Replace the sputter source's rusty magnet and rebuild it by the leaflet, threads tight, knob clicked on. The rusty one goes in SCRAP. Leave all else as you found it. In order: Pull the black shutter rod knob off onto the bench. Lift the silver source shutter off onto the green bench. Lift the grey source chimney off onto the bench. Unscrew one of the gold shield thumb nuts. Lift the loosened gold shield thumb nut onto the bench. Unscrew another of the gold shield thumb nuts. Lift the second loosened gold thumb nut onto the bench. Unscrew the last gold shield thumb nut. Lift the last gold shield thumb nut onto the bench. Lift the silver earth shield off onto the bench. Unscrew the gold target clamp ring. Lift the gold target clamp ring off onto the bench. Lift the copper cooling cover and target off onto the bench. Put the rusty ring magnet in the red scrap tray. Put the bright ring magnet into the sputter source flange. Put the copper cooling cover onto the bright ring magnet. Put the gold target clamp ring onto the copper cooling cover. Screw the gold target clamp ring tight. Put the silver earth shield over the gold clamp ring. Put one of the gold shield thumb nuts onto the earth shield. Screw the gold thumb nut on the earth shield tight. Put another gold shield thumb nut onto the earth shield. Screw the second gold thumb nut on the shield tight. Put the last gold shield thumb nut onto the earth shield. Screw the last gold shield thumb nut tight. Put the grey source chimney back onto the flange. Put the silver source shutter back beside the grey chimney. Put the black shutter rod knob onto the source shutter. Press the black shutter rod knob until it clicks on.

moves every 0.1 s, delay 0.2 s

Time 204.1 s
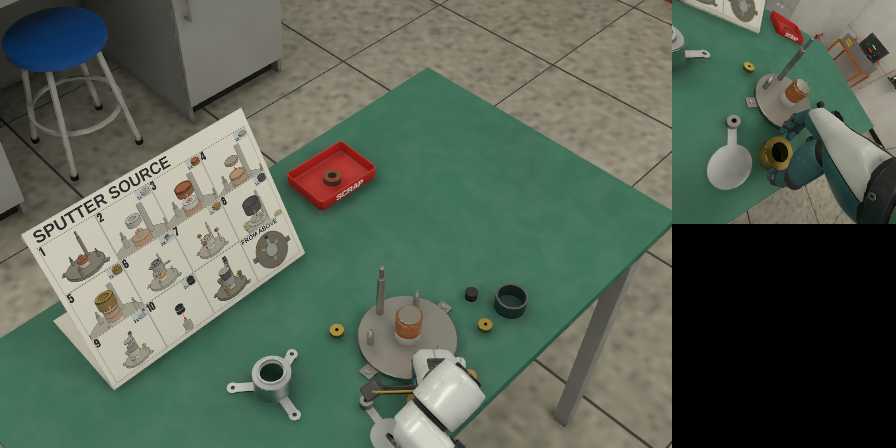C547 R535779418500600500503500600055t515511625i524582626m506581625r490540566l478539559e580753331

Rt500504500i500494500m501500500
Rt500503500i499498500m500499500
Rt501510499i499496499m499495499r500501498l501500498
Rt501517498i499493499m499492498r500500497
Rt501518498i499492499m500492498l501500497
Rt501519497i499490498m500490498r500500497
Rl500500498
Rr500500497l500500498
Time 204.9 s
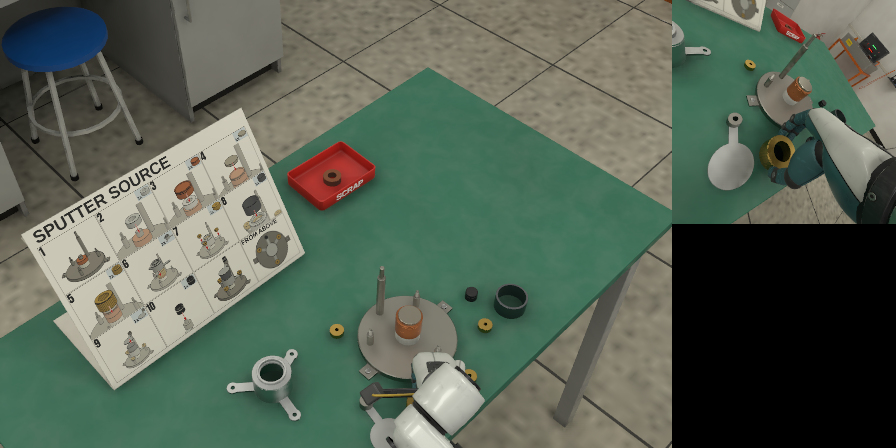C547 R535780418500600500503500600048t515514625i524578626m506578625r491540563l479539557e580753331

R499497499r499500497l500500498
R499488499
R499476502r500501498l500501498
R498468513501496500500
R497465526500492500500
R496467538500488500500i499491499r500501498l500501498
